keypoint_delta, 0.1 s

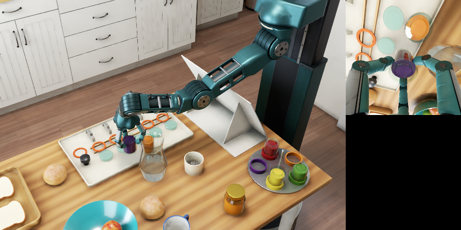R -170 1050 1079, 0 100 0, 45 0 -89, 49, tips 0 -33 151, 29 17 151, -27 16 151. Base. Camera 1155, 0 65 76, 100 0 0

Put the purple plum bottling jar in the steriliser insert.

R497488500504500488495501517t500528488i466481480m532482481 B500500500
